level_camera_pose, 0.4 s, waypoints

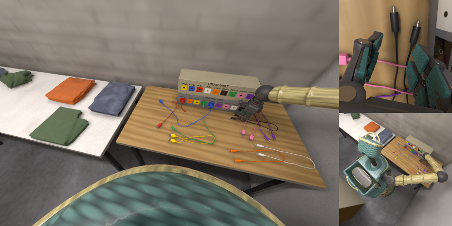R 499 639 528, 2 99 16, 57 -15 81, 48. Base. Camera 702, 0 76 65, 100 0 0
R625660382502599516557485581048 B500500500

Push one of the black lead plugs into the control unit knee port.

R629661384502599517553485583048
